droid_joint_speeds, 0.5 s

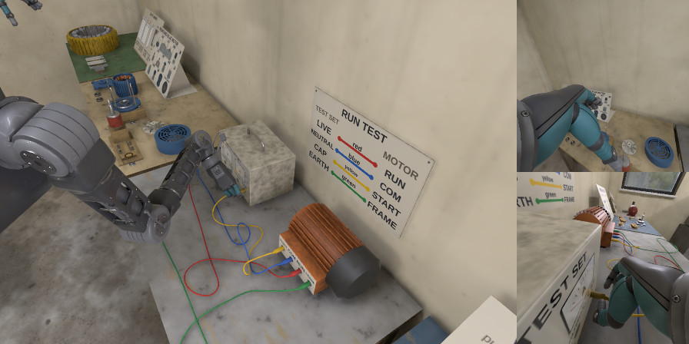R joints 11 6 -2 85 -36 -110 142, 465 -418 48, 28 -34 -90, -78 -63 0, 12, tips 17 28 107, 17 67 108, 7 43 69, -10 42 61. L joints 53 46 -5 104 67 -90 33, 574 317 561, 20 -47 -86, -98 -2 -22, 96, tips 15 12 123, 21 -106 124, 4 -106 125, -13 -107 122. Torso joints 449. Base. Camera -310 -702 840, 73 20 -65, 26 -96 0

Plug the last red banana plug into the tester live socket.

[-0.18, 0.07, -0.22, 0.54, -0.02, -0.09, -0.40, 0.88, 0.000, 0.000, 0.000, 0.000, 0.000, 0.000, 0.000, 0.002, 0.006, 0.000, -0.002, 0.006, 0.00, 0.00, 0.00, 0.00, 0.00, 0.00, 0.00, 0.00, 0.000, 0.000, 0.000, 0.000, 0.000, 0.000, 0.000, 0.000, 0.000, 0.000, 0.000, 0.000, 0.001, 0.000, 0.000, 0.000]
